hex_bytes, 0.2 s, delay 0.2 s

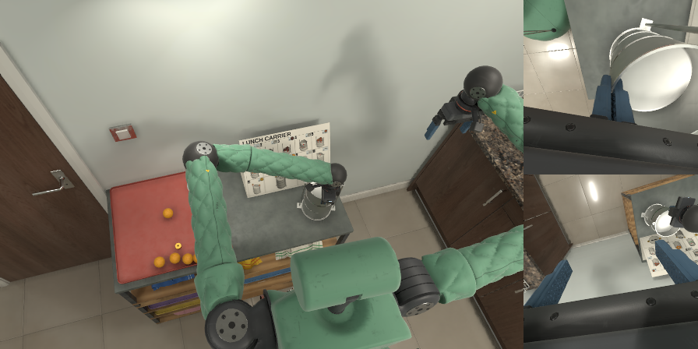R 593 916 699, 0 100 0, -97 0 -23, 110. L 301 1410 705, -3 100 -1, 7 2 100, 2. Base. Camera 1611, 3 86 51, 100 -3 0

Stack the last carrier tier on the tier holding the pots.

8008008008008008000007FF7FF8257EC7EF800FFF800800800
